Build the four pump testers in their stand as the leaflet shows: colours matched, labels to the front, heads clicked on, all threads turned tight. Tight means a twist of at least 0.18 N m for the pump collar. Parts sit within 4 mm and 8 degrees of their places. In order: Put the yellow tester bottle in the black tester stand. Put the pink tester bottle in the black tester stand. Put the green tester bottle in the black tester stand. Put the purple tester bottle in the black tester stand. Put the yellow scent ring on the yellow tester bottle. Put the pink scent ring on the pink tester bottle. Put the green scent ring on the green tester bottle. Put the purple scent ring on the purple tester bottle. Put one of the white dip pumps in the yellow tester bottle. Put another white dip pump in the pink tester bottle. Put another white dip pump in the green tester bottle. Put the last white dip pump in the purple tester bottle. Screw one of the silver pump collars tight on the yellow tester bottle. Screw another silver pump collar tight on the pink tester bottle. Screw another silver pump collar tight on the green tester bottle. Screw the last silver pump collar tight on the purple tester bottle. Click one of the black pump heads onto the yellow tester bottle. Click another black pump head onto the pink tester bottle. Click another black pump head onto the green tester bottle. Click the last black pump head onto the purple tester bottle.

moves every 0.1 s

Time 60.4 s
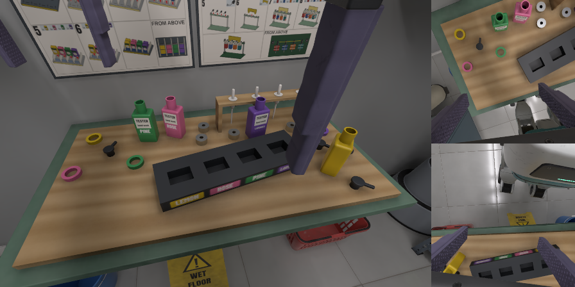C543 R535531278500600500400500501128e604479252 L444526324500600500600500499128e405477262 E500543

hold
R500497500 L500497500
R500491500e500491500 L500490500e500491500
R500483500e500482500 L500482500e500482500
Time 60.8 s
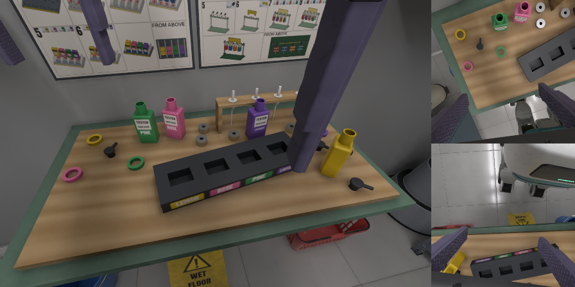C543 R535531278500600500400500501128e604480252 L444526324500600500600500499128e406478262 E500543

R500477500e500478500 L500477500e501478500
R500475500e499479500 L500476500e502479500
R500478500e499480500 L500478500e501480500
R500482500e500481500 L500482500e499481500
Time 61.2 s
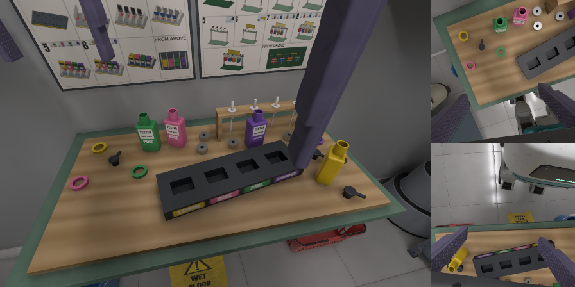C543 R535529278500600500400500501128e604479252 L444525324500600500600500499128e406478262 E500543

R500488500e502482501 L500488500e497482500
R500495500 L500495500
hold
hold
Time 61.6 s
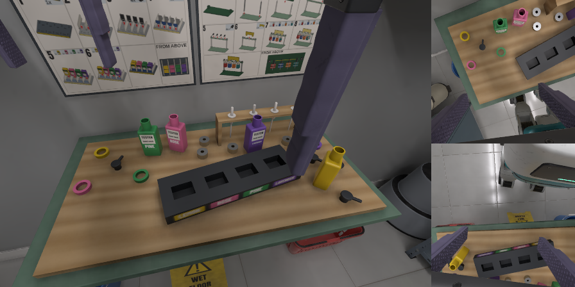C543 R535531278500600500400500501128e604479252 L443527324500600500600500499128e405477262 E500543

hold
hold
R502502501500506500460 L497508494e489505498
R505504502500512500460 L492517488e478511495
R508507504500515500460 L487525482e471515490
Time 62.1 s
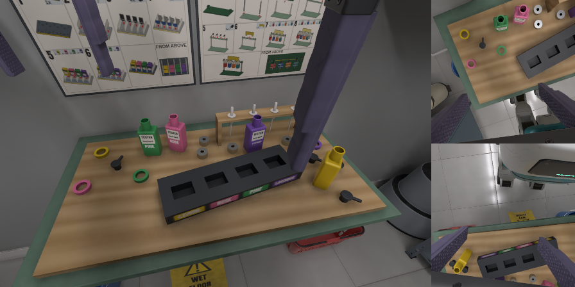C543 R536532278500600500400500510128e605479251 L442530321500600500600500499128e401480261 E500543

R511509505500517500500 L484530476e465521489
R514512506500518500460 L482533472e462524485
R516515507500518500473e513511499 L480536469e463528483
R519517509500518500500e516517503 L480536468e464533482
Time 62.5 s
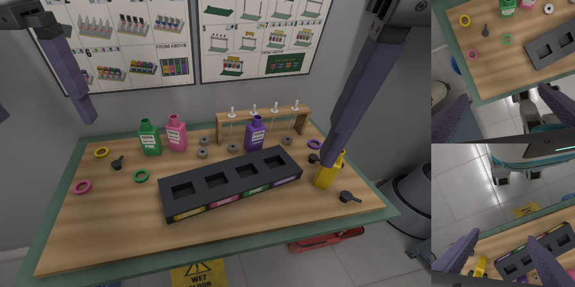C543 R541537280500600500405500533088e610482250 L435543311500600501600500499128e384490254 E500543

R521518510500518500500 L480535468
R521518510500518499500 L479535468
R522519510500518499500 L479536468e473541479
R522519510501518500500 L479537468
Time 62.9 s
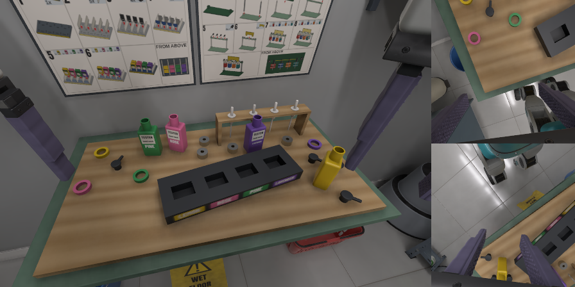C543 R552546285500600500420500560062e616489249 L425561295500600501600500499128e371507245 E500543

R522519510501518500500 L480537469
R522518510500518499500e513518499 L482537470
R521519510500517499500e513519500 L482540472
R522519510500517499500 L483542474
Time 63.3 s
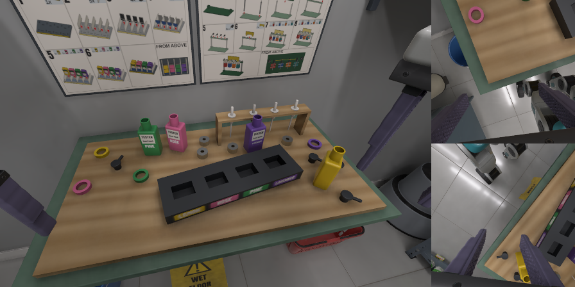C543 R560553289500600500437500578062e623497248 L417576284500600501600500499128e363528232 E500543

R522519510500518500500 L485543477
R522519510501518500500 L488541482e500530469
R522519510501518499500 L492538487
R521518510500518499500e509517498 L495531492
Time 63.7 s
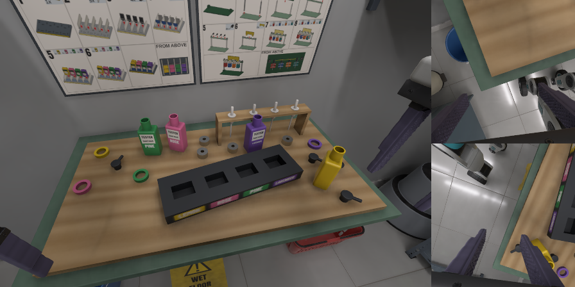C543 R571563294500600500464500593062e628504245 L411596274500600500600500499128e363543218 E500543

R520518510500518500500e508518499 L498521497
R518516509500518500500 L500511499
R516514507500518499500 L500503500
R513511506501518499500
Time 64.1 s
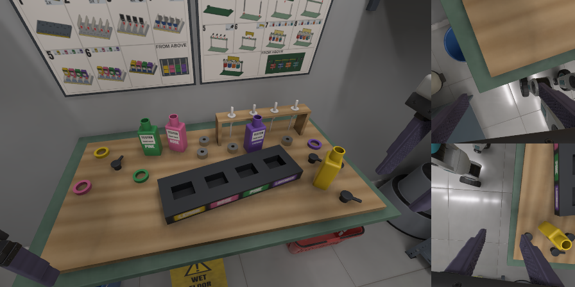C543 R579570298500600500492500600062e631511244 L410602273500600500600500499128e363544216 E500543

R510509505501517500500
R508507504500516500500
R505505502500513500500
R502502501500507500500
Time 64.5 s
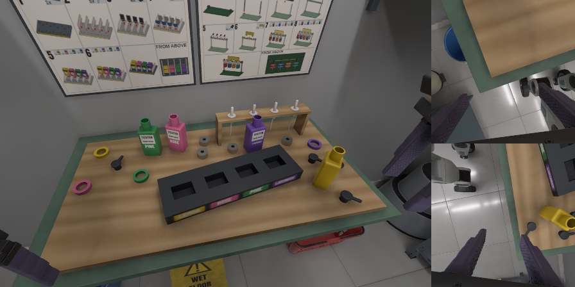C543 R583574300500600500516500599062e632513243 L410602273500600500600500499128e363544216 E500543

hold
hold
E500498
E502481
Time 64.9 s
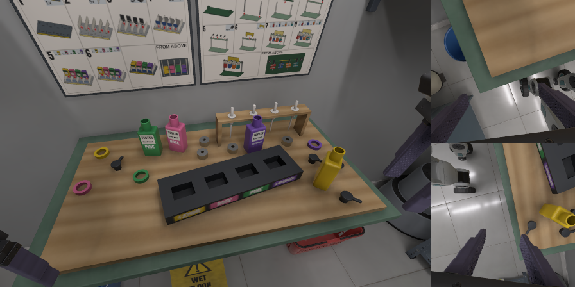C542 R583574299500600500518500598062e632513243 L410602273500600500600500499128e363544216 E500542

E504452
E507418
E510393
E511385
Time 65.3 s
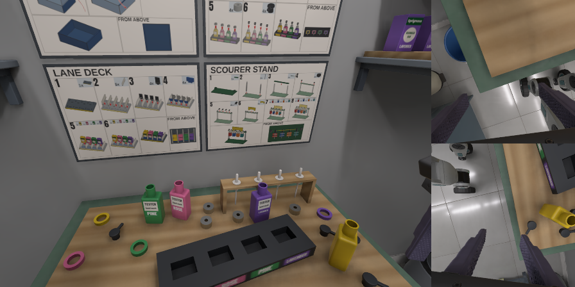C522 R585582293500600500521500598062e632522235 L412611273500600500600500496128e362553218 E502522

R500500500500501500500 E509397
E506426
hold
hold
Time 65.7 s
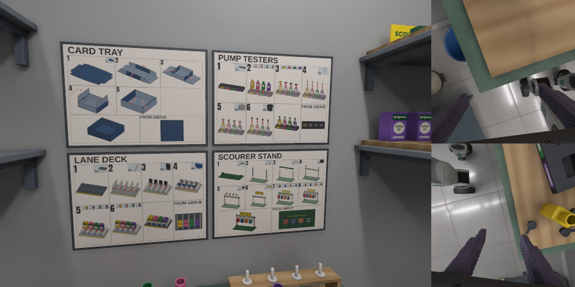C504 R587590291500600500525500597062e632530231 L413619276500600500600500493128e362561221 E504504

hold
hold
hold
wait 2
B496500500
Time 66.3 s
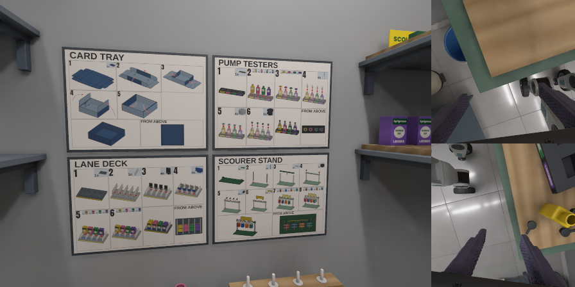C504 R587591291500600500525500597062e632530231 L413619276500600500600500493128e362561222 E504504

B485500500
B470500500
B457500500
B448500500
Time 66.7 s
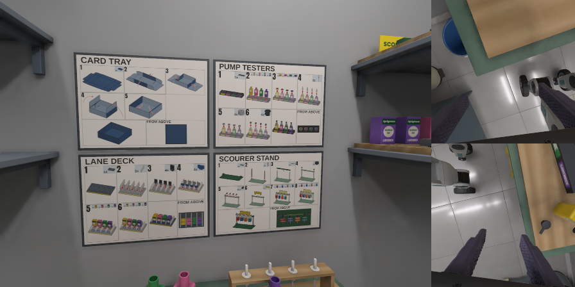C504 R587591291500600500525500597062e632530234 L413619276500600500600500493128e362561225 E504504

L500500499 B444500500
B446500500
B454500500
B465500500
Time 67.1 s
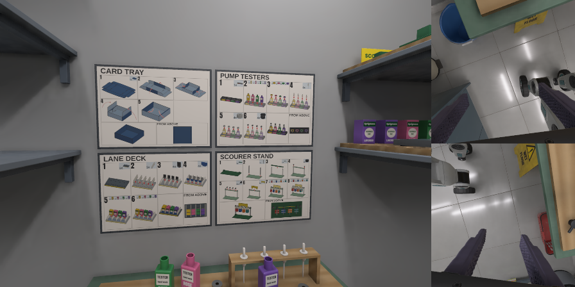C503 R587591291500600500525500597062e633530234 L413619276500600500600500493128e362562224 E504504

B480500500
B494500502
B501500509
B502500521
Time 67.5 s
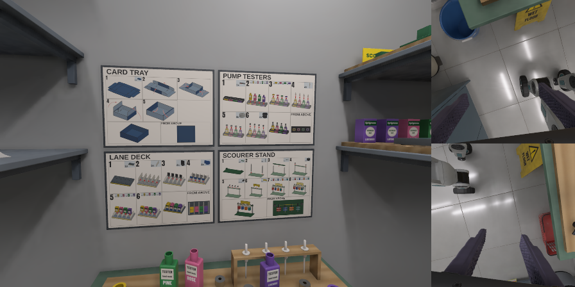C504 R587591291500600500525500597062e632530231 L413619276500600500600500493128e362561221 E504504

B500500533
L499500498 B499500545
R499500501 B499500554
R499500501500499500500 B500500562
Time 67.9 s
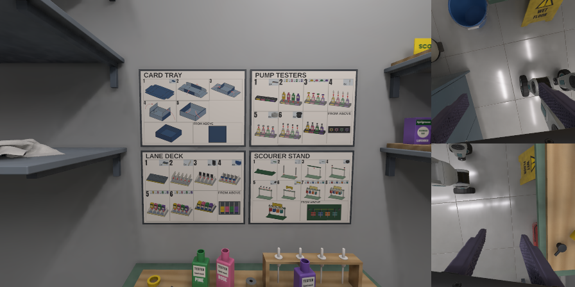C504 R587591291500600500525500597062e633530228 L413619276500600500600500493128e363562224 E504504

B500500568
R500500500 B500500573
B500500575
B500500575
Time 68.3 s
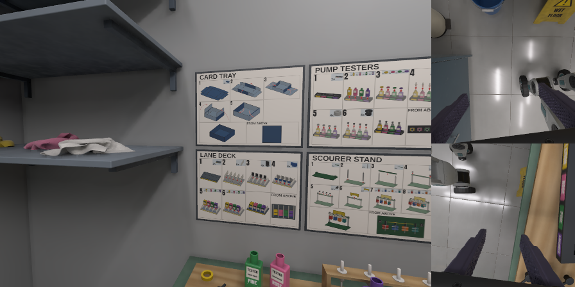C504 R587591291500600500524500597062e633530227 L413619276500600500600500493128e363562225 E504504

B500500573
B500500570
B500500564
B500500556
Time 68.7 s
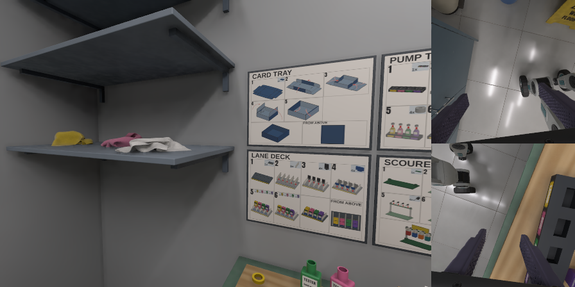C504 R587591291500600500524500597062e632530231 L413619276500600500600500493128e362562221 E504504

B500500546
B500500536
B500500525
R501500499 B500500512
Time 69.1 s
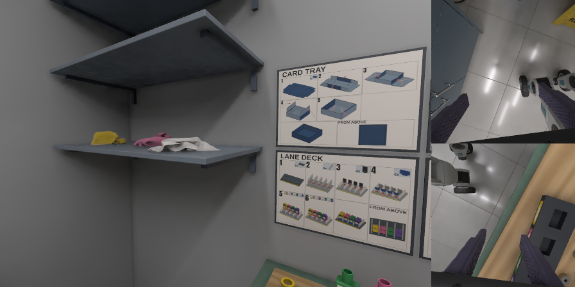C504 R587591291500600500524500597062e632530231 L413619276500600500600500493128e363562221 E504504

L501500501 B504500499
B514500486
R501501501500501500500 B528500474
B542499463
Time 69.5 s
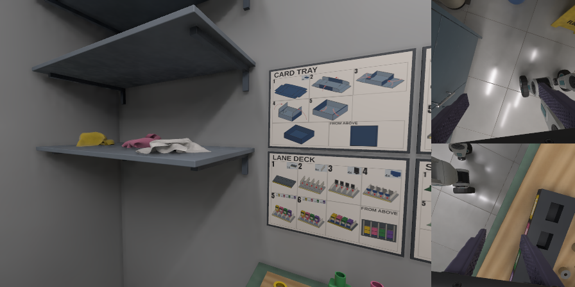C503 R587591291500600500524500597062e633531232 L414619276500600501600500493128e362562222 E504504

R501501502 B552498455
L501500502 B558497449
B559497447
B557497448
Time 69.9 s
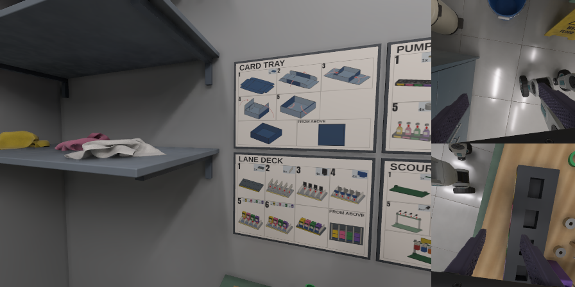C504 R588591290500600500525500597062e633531231 L414619276500600500600500493128e362561222 E504504

R500500499 B552498453
B544498461
B532499471
R500499499 B518499483
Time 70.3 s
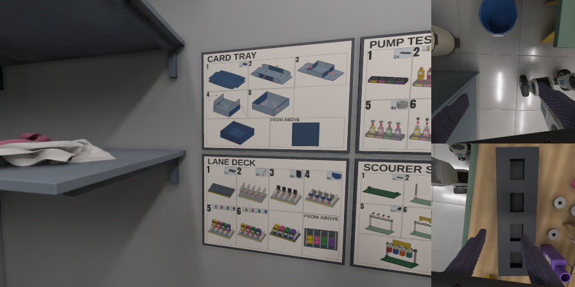C504 R588591290500600500525500597062e632530230 L414619276500600499600500493128e362561221 E504504

R499499499 L499499497
hold
hold
hold
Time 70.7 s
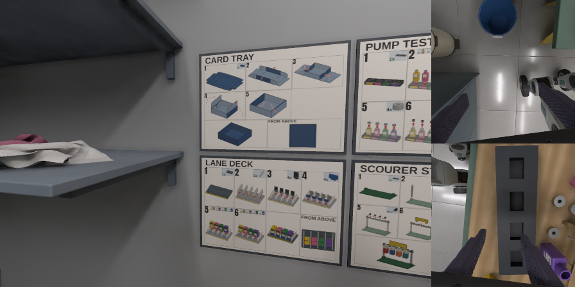C504 R587591291500600500525500597062e632530231 L413619276500600500600500493128e362561222 E504504

hold
hold
hold
E495505
E476527
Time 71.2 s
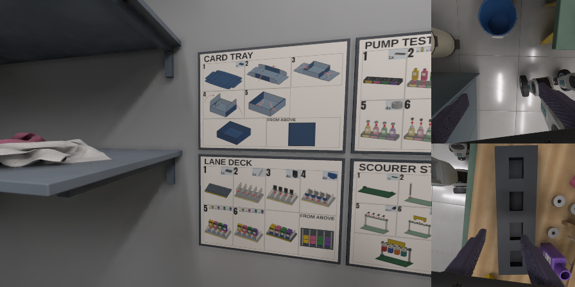C504 R587590292500600500523500597062e632530233 L413619275500600500600500494128e362561220 E503504

E446559
E416590
E397610
E396611
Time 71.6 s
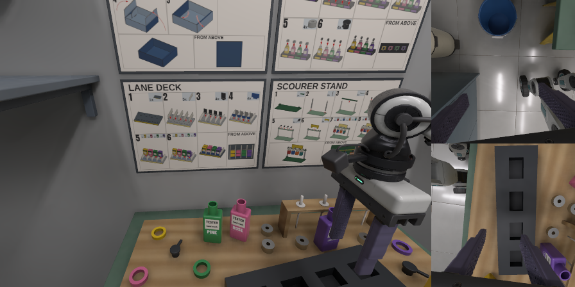C523 R563582314500600500494500600062e624522271 L402611247500600500597500523128e370553180 E486522

E413593
E444560
hold
hold
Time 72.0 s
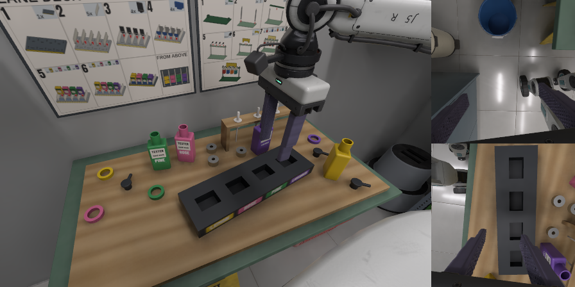C541 R533574332500600500464500593062e604514310 L400603219500600500585500552128e390545145 E468541

hold
hold
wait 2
R504495501500495500500
R510490503500489500500
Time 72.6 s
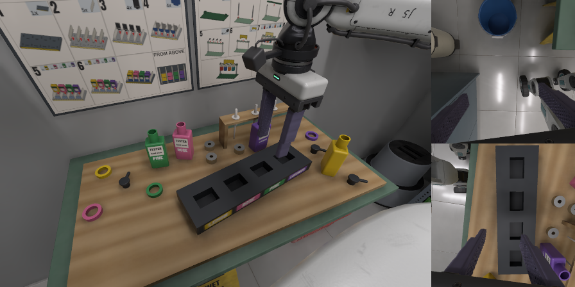C542 R533573333500600500460500592062e604514310 L400603218500600500585500553128e390545144 E468542

R521491507500487500500
R531496512500486500500
R539501515500485500500
R544504516500485499500
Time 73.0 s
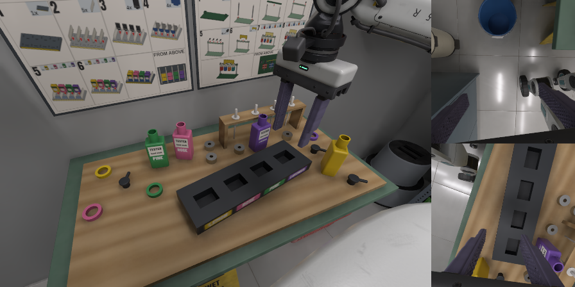C542 R545571337499600500441500581062e611523306 L400603218500600500585500553128e390545144 E468542

R546506516500486499500
R547506517500486499500
R547506517500486499500
R547507517500485499500
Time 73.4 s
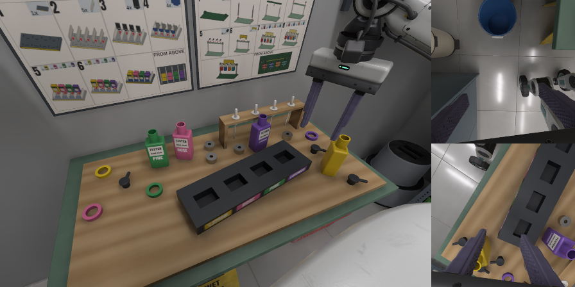C542 R563573344499600500427500568062e618535299 L400603218500600500585500553128e390545144 E468542

R546507517501485499500
R545509516501486499500
R539512514501486499500
R531514511500486498500
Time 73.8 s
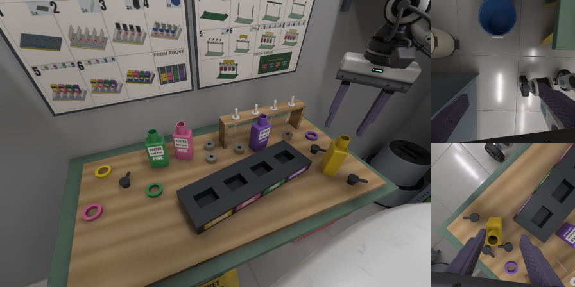C542 R583577351499600500414499550062e621542293 L400603218500600500585500553128e390545144 E468542

R519515507500487498500
R508514504501490499500
R502509502501494499500
hold
